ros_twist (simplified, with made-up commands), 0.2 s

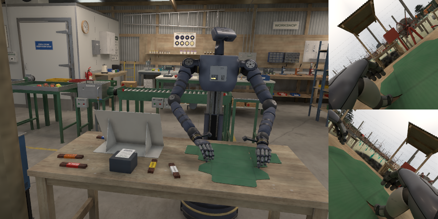R 677 -56 32, 55 27 -79, 71 35 61, 50, tips 14 16 124, 21 80 125, 4 81 125, -12 81 122, -28 82 109. L 698 213 33, 61 -12 -79, -77 15 -62, 50, tips 14 -16 124, 21 -80 125, 4 -81 125, -12 -81 122, -27 -83 109. Base. Camera 1970 -120 611, -96 -15 -23, -16 99 2

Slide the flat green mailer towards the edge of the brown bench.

right_twist: {linear: {x: -0.014, y: 0.012, z: 0.000}, angular: {x: -0.02, y: 0.02, z: 0.05}}
right_gripper: {position: 0.055}
right_thumb: {thumb_x: 0.002, thumb_y: -0.006, thumb_z: 0.001}
right_index: {index_x: 0.000, index_y: 0.000, index_z: 0.000}
right_middle: {middle_x: 0.000, middle_y: 0.000, middle_z: 0.000}
right_ring: {ring_x: 0.000, ring_y: 0.000, ring_z: 0.000}
right_little: {little_x: 0.000, little_y: 0.000, little_z: 0.000}
left_twist: {linear: {x: -0.018, y: -0.033, z: 0.004}, angular: {x: 0.00, y: -0.01, z: -0.07}}
left_gripper: {position: 0.055}
left_thumb: {thumb_x: -0.004, thumb_y: 0.008, thumb_z: -0.001}
left_index: {index_x: 0.000, index_y: 0.000, index_z: 0.000}
left_middle: {middle_x: 0.000, middle_y: 0.000, middle_z: 0.000}
left_ring: {ring_x: 0.000, ring_y: 0.000, ring_z: 0.000}
left_little: {little_x: 0.000, little_y: 0.000, little_z: 0.000}
cmd_vel: {linear: {x: 0.000, y: 0.000}, angular: {z: 0.00}}
